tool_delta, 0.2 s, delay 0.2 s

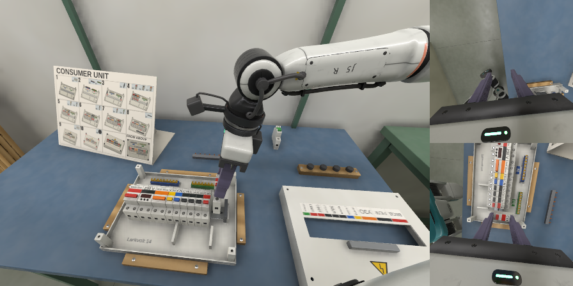R 16 347 244, -18 98 -5, 13 7 99, 44. L -424 310 86, 0 100 0, 9 0 100, 55. Base. Camera 473, 0 67 75, 100 0 0

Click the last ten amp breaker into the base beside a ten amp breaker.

R500492535501501496490 L500500500 B500500500
